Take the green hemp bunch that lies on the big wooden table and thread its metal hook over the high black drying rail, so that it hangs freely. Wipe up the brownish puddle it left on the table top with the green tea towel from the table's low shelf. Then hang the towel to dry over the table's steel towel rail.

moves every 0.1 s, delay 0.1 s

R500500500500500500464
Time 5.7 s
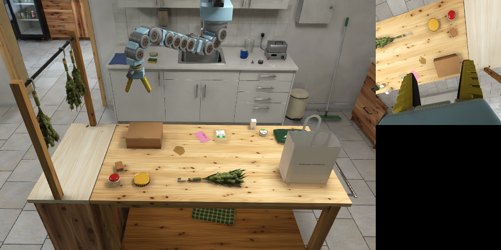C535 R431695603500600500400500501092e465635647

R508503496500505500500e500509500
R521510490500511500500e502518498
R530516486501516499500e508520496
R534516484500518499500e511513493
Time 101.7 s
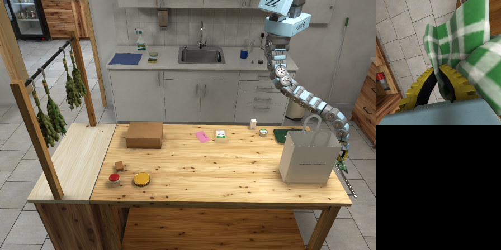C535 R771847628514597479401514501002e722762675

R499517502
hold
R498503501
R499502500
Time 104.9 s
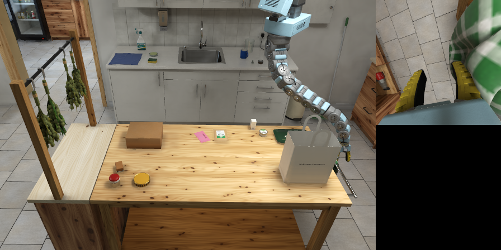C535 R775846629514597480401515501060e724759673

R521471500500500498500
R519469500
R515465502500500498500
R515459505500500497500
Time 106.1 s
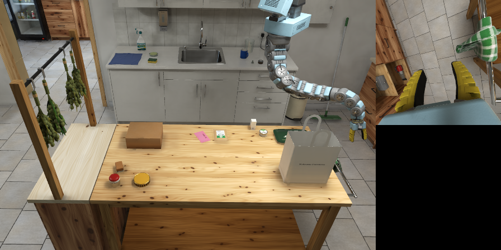C535 R789802633523595479403524501060e732742685

hold
hold
R500501501
R501501501
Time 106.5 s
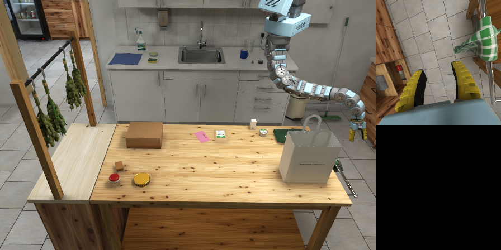C535 R790802633523595479403524501060e732742685

hold
hold
hold
hold
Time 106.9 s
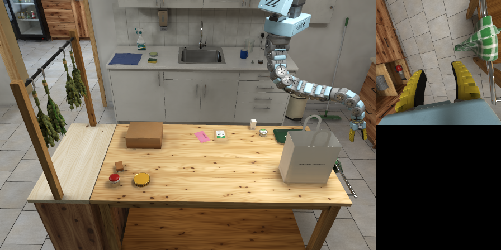C535 R790803634523595479403524501060e732742685

hold
hold
hold
hold
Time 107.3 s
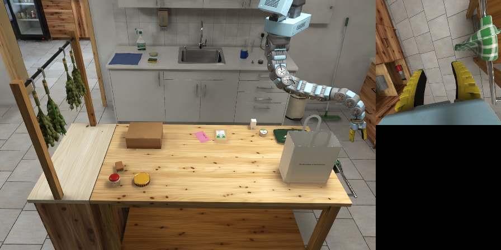C535 R790803634523595479403524501060e732742685

hold
hold
hold
hold
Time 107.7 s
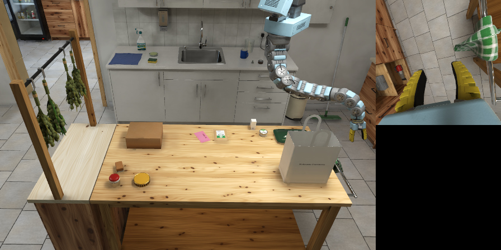C535 R790803634523595479403524501060e732742685

hold
hold
hold
hold
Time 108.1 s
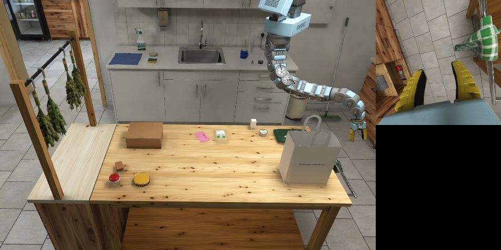C535 R790803634523595479403524501060e732742685

hold
hold
hold
hold
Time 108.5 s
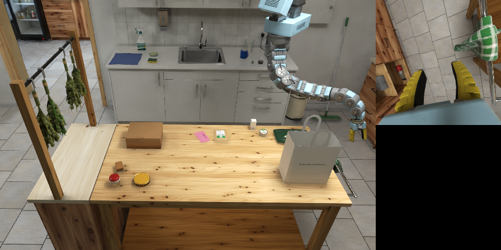C535 R790803634523595479403524501060e732742685

hold
hold
hold
hold
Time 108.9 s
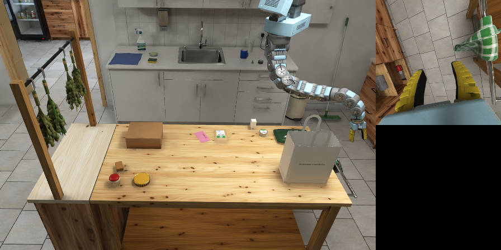C535 R790803634523595479403524501060e732742685

done
